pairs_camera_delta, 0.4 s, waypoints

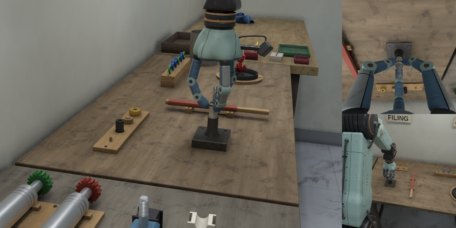R 87 -24 903, -3 94 33, -70 22 -69, 18, tips 0 -17 146, 15 9 146, -15 9 146. Camera 1168, 4 -94 -34

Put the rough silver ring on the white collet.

position x=+0 y=-1 z=+0 rotation rx=+0.1 ry=+0.2 rz=+0.4 grip=-1 thumb thumb_x=+0 thumb_y=-1 thumb_z=+0 index index_x=+1 index_y=+0 index_z=+0 middle middle_x=-1 middle_y=+0 middle_z=+0
